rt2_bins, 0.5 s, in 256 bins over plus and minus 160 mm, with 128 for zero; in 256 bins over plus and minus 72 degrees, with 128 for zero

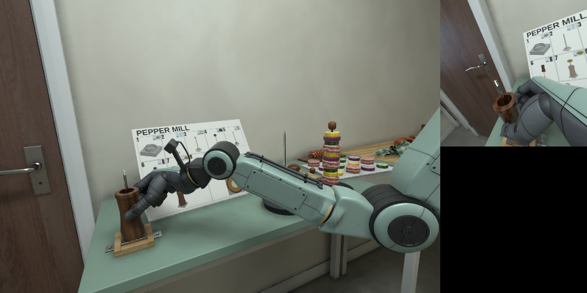R 808 131 89, 56 57 -60, 73 -69 2, 38, tips 23 26 148, 31 83 150, 9 83 149, -14 51 68. Base. Camera 404 488 325, 40 -90 -19, -92 -39 -6

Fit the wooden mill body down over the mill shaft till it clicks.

0 128 128 117 128 128 128 204 128 128 128 128 128 128 128 129 129 128 128 128 128 128 128
